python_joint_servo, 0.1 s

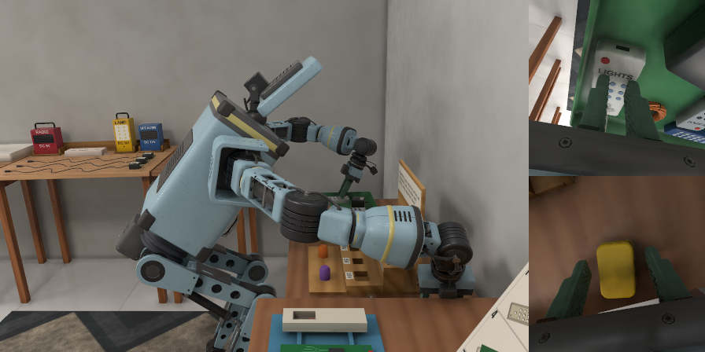R joints 118 79 -89 65 113 -79 -90, 502 -614 28, 11 33 -94, 95 -32 0, 57. L joints 127 28 -97 79 107 -101 -137, 536 179 41, -44 7 -90, -14 -99 -1, 17. Torso joints 191. Base. Camera -18 -1448 643, 14 95 -29, 99 -16 -5
right.servo_j([2.058, 1.387, -1.547, 1.126, 1.975, -1.380, -1.577])
right.gripper.move(0.057)
left.servo_j([2.211, 0.487, -1.690, 1.372, 1.860, -1.764, -2.383])
left.gripper.move(0.017)
torso.move(0.191)
base.move(0.000, 0.000, 0.000)

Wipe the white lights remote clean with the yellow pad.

right.servo_j([2.058, 1.383, -1.545, 1.119, 1.975, -1.388, -1.587])
base.move(0.000, 0.000, -0.001)
